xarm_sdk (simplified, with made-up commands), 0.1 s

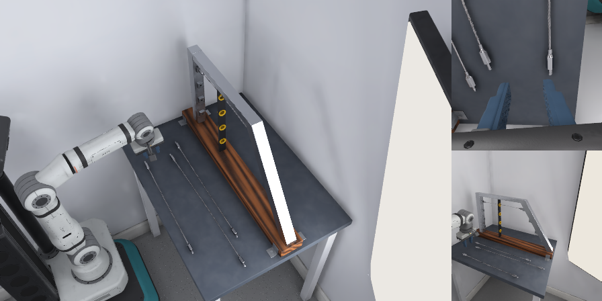R 423 110 94, 14 25 -96, -99 3 -13, 36. Base. Camera 194 -910 1322, 30 56 -77, 88 -48 -1
arm.set_servo_cartesian([422.7, 110.1, 93.7, -172.0, 14.6, -89.8])
arm.set_gripper_position(277)
base.move(0.0, 0.0, 0.0)

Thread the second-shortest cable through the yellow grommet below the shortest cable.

arm.set_servo_cartesian([401.4, 103.1, 68.6, -179.3, 15.7, -90.6])
